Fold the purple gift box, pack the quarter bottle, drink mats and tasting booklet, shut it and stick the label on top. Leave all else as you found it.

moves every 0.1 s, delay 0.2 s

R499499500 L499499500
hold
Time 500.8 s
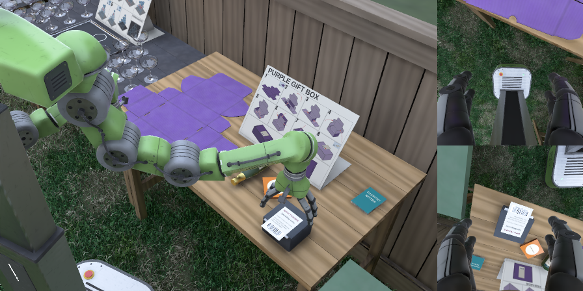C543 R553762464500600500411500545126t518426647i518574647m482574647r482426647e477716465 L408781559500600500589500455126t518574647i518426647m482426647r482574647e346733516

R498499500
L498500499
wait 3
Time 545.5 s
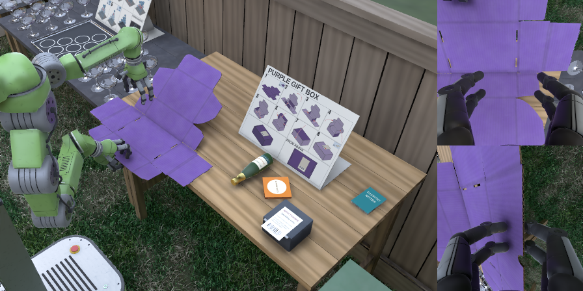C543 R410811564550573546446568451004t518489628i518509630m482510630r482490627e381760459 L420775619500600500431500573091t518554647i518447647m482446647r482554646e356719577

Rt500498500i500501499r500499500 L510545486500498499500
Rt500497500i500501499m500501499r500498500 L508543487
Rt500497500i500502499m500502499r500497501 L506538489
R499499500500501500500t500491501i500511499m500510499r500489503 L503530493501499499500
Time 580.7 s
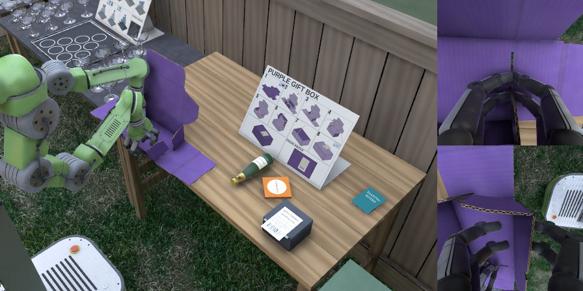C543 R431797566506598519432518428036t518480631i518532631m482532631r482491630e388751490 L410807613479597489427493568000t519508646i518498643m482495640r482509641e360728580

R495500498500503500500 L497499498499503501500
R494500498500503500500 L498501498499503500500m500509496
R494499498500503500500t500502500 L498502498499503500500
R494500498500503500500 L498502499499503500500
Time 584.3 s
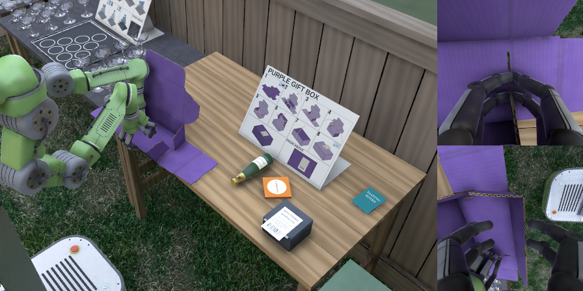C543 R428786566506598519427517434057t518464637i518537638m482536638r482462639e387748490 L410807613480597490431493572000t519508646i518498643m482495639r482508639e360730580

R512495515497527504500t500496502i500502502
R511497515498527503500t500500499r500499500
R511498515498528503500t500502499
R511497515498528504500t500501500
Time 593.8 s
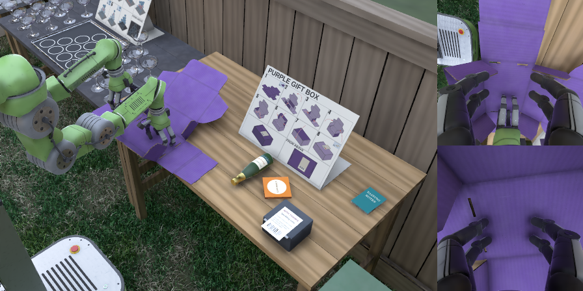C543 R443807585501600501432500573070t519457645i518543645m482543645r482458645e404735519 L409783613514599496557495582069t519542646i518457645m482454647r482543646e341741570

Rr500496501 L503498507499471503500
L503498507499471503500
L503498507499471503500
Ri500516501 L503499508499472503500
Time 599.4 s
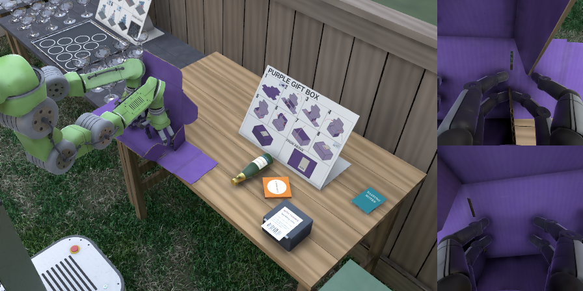C543 R443807586501600501431500573074t519457645i518547645m482543645r482457646e404735519 L411807613484598490426495567037t519543646i518490646m482494640r482507640e356733578

Ri500511501 L500514499
Ri500510501r500492501 Li500497502
R498514497t500503496i500500498m500497496r500499497 Li500495503
R498495498498498501500t500507492i500490490m500492489r500508490 Li500494503
R498473500498496501500t500511487i500485485m500489486r500512485
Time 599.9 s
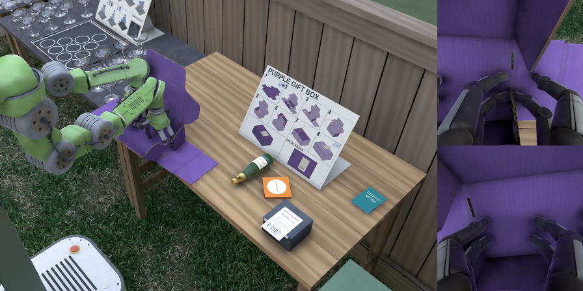C543 R443807586501600502431499573074t519457645i518547646m482543645r482456646e404736519 L411807613480597489426493567036t519543646i518490646m482495639r482508640e361730581

R501451505500496500500t500510493i500492500m500497500r500506500
R500449504499495500500t500508498i500486500m500489500r500512500
R499453502499493500500t500496502i500497495m500498496r500503495
R497462500500489499500t500495499i500499493m500499493r500501493
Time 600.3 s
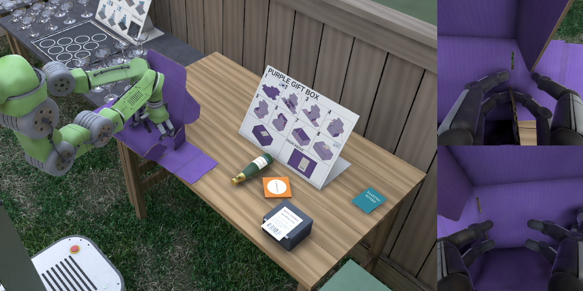C543 R442796585500600501429500570051t519468634i518535635m482533634r482466635e404732519 L411807613480597488426493567036t519543646i518490646m482495639r482508640e361730581

R492479494500482498500t500498496i500503494m500503495r500497494
R488494489501475496500t500503496i500499498m500500498r500500498
R486502487501472495500t500509497i500487496m500488496r500512496
R486504487501472495500t500501498i500500499m500500499r500500499
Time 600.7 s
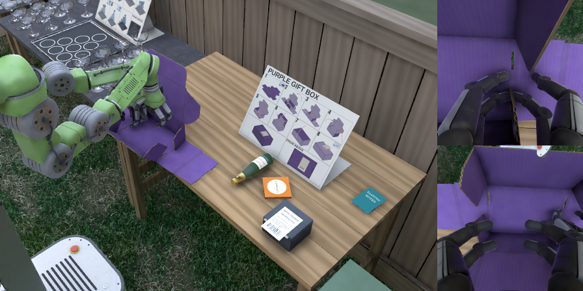C543 R440780584503600502418501557050t519466634i518532632m482531631r482469632e402727517 L411807613480597488426493567036t519543646i518490646m482495639r482508640e361730581

R486504486501472495500m500503500
R485505486502473496500
R486504487502473496500
R486504487501473495500i500501500
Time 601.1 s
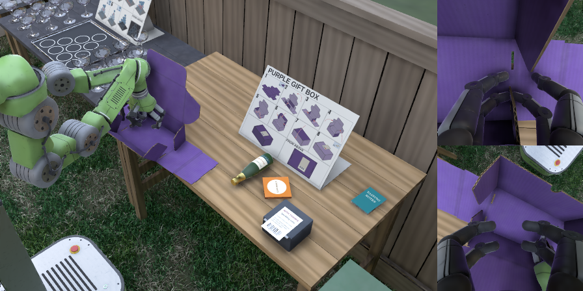C543 R433781578509599507402507519042t519470630i518528630m482528630r482472630e395733506 L411807613480597488426493567036t519543646i518490646m482495639r482508640e361730581

R486504487501472495500
R486505486501472495500
R487505486502473495500
R487505487502473496500
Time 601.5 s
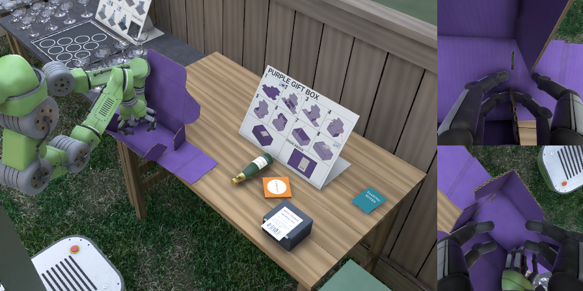C543 R427781572512598515403515479046t519469630i518531630m482531630r482469630e388739495 L411807613480597488426493567036t519543646i518490646m482495639r482508640e361730581

R488508488501474496500
R490515490501476496500
R494530496500482497500
R499540502499489498500
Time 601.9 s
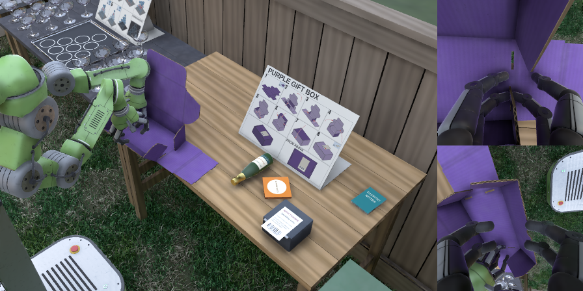C543 R421783565512597523421523444046t519469630i518531630m482531630r482469630e383744484 L411807613480597488426493567036t519543646i518490646m482495639r482508640e361730581

R505533508498494499500
R510519513498497501500
R514507516498499502500
R516500517498500502500
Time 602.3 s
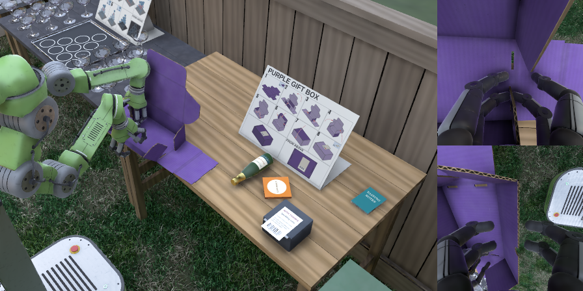C543 R419796565511596524434525429046t519469630i518531630m482531630r482469630e382749481 L411807613480597488426493567036t519543646i518490646m482495639r482508640e361730581

R517498518498500502500
R517498518498500502500
R517498518498500502500
R515499517498500502500
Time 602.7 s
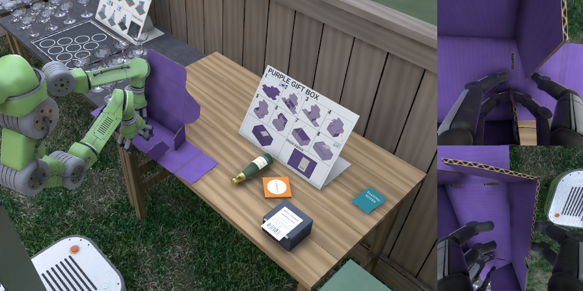C543 R425797572507597521434521428046t519469630i518531630m482532630r482469630e387748491 L411807613480597488426493567036t519543646i518490646m482495639r482508640e361730581

R510500511m500499500
R505500505m500499501
hold
Ri500498500
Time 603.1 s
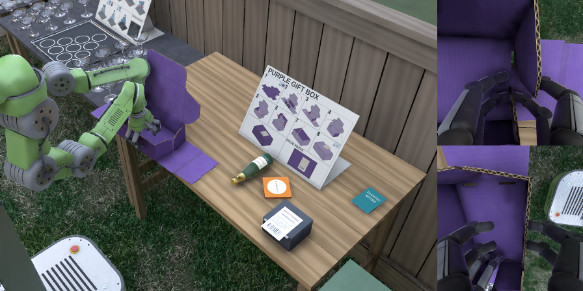C543 R430796577505598519434517427047t519469630i518532631m482532630r482469630e392746499 L411807613480597488426493567036t519543646i518490646m482495639r482508640e361730581

Rm500498500 Lt500493501i500510495
Lt500485502i500514494
Lt500483501
Lt500482499
Lt500481497
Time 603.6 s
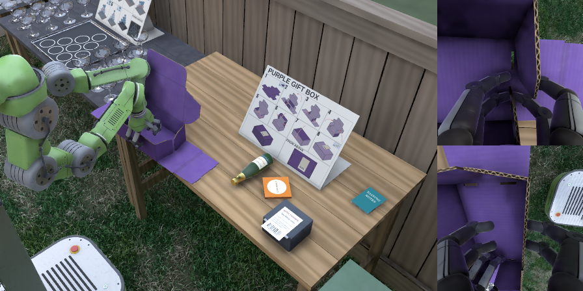C543 R430796577505598519434518427047t519469630i518532631m482531631r482469630e392746499 L411807613480597489426493567024t519536647i518496644m482495639r482508640e361730581

Rm500498499 Lt500482497i500501499
Ri500498499 Lt500482496i500502499
Lt500482495i500506496
Lt500481494i500509495
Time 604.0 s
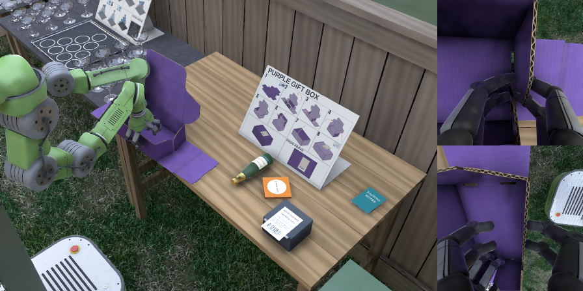C543 R430796577505598519434518427047t519469630i518531631m482531631r482469630e392746499 L411807613481597489426493567000t519516646i518502641m482495639r482509640e361730580

Ri500498500
hold
hold
R502502499t500507500i500499500m500499500r500505500
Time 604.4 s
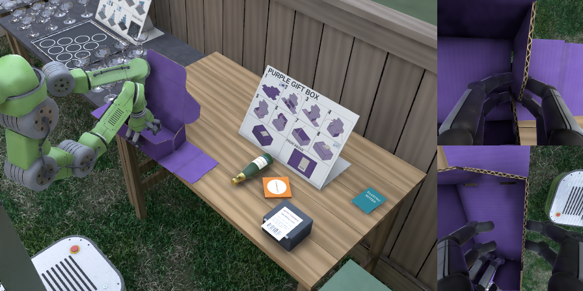C543 R430796578505598519434518427046t519469630i518531631m482531631r482469630e392746499 L411807613480597489426493567000t518511647i518498642m482495639r482508640e361730581

R503502495i500500499m500499500
R504502493i500501500m500501500
R504502493i500501500m500501500r500505500
R503502494t500501500r500505500
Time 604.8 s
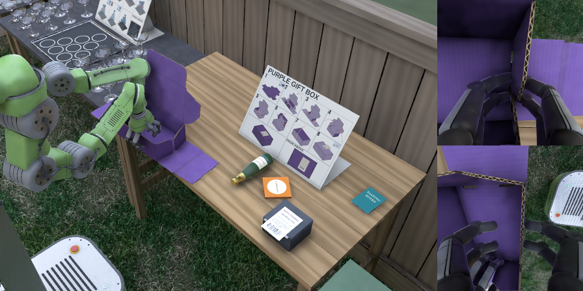C543 R431796576505598519434518427040t519475630i518530630m482530631r482473630e391746498 L411807613480597489426493567000t518511647i518498643m482495639r482508640e361730581

R503502494
R503502494t500502500r500505500
R504501494r500505500
R503502493
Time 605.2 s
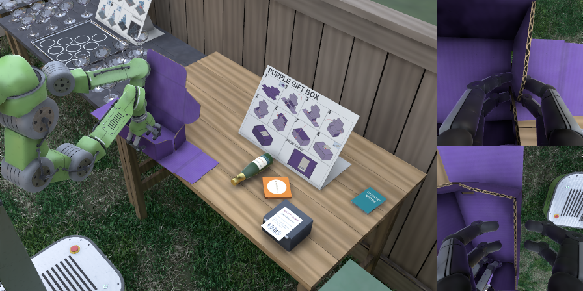C543 R432797573505598519434518427039t519476630i518531630m482531631r482478630e391746496 L411807613480597489426493567000t518511647i518498643m482495639r482508640e361730581

R503502493t500501500r500505500
R504502494t500501500r500504500
R504501494t500502500r500505500
Rr500505500
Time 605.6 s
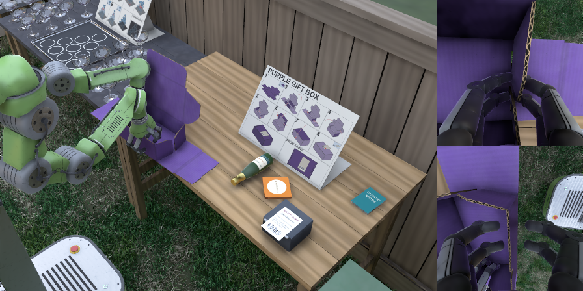C543 R433797569505598519434518427037t519478630i518531630m482531631r482483630e390747493 L411807613480597489426493567000t518511647i518498643m482495639r482508640e361730581

Rr500505500
Rt500501500r500505500 L498510498
Rt500502500r500505500 L498505498
R501501501r500505500 L498501498
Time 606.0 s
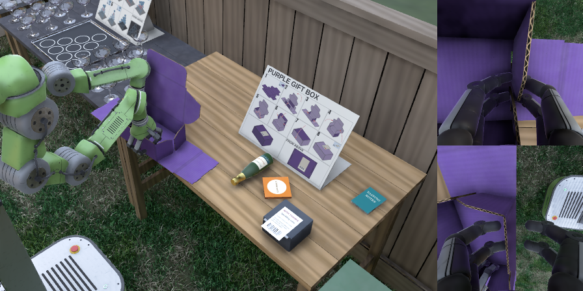C543 R433797568505598519434518427036t519479630i518531630m482531631r482489630e390747492 L411807613480597489426493567000t518511647i518497643m482495639r482508640e361730581

R499501500500501500500t500502500r500505500 L498497498
R496500498500502500500 L497497498498502501500
R493499497500503500500t500502500 L497499499499503501500
R492499497500504500500r500499500 L497501499499503500500
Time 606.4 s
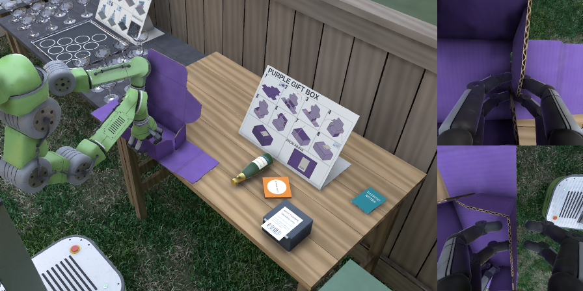C543 R434797568505598519433517428034t519482630i518531630m482531631r482494630e389747492 L411806613479597487426493567000t519510647i518497643m482494641r482508641e361729580

R492500498500504500500t500502500 L497501499499504500500
R492500498500503500500t500502500 L497502499499504500500
R492501498500503500500 L497502499500504501500m500510496
R495500499t500502500
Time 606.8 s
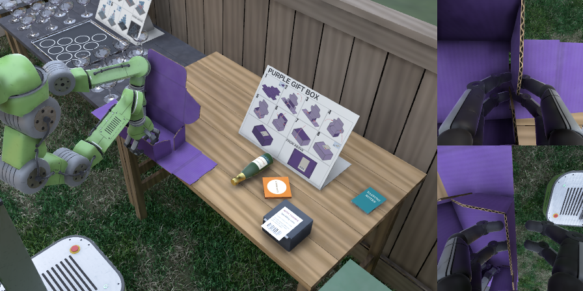C543 R431797567506598518429517431032t519483630i518531630m482531631r482493631e388747490 L411806614479597488430493571000t519510647i518496643m482494641r482508642e360729580

hold
L499506499
Rt500501500 L499511498
L498513498
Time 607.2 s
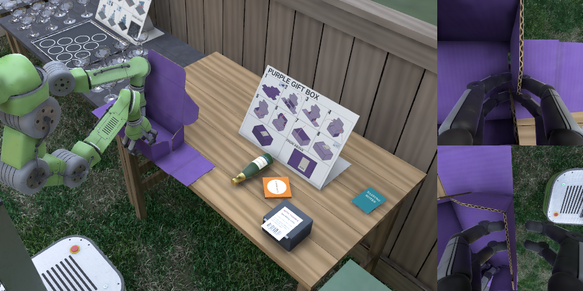C543 R429797567507598518428517433030t519486630i518531630m482531631r482493631e387747489 L410806614478597489432493573000t519510647i518496643m482494641r482508642e360729580

Rt500498499i500496499m500496499r500505497 L498515499
R500501500t500503497i500488496m500488496r500513492 L498516499
Rt500508494i500480492m500480492r500522485
Rt500512492i500478489m500478489r500526480
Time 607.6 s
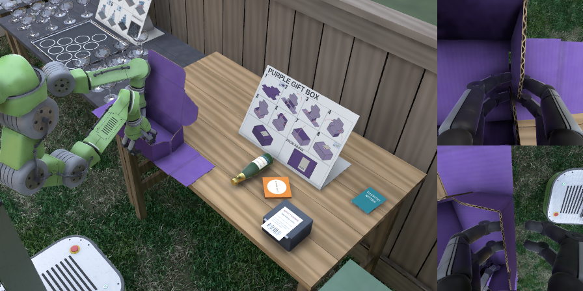C543 R429797567507598518428518433028t519485630i518529630m482529630r482490632e387747490 L411807614478597490432492573000t519510647i518497643m482494640r482508640e361730580

Rt500509495i500485493m500485493r500521483
Rt500507498i500488496m500489496r500520486
Ri500489496m500490497r500519487
Rt500495503i500496499m500497500r500507494
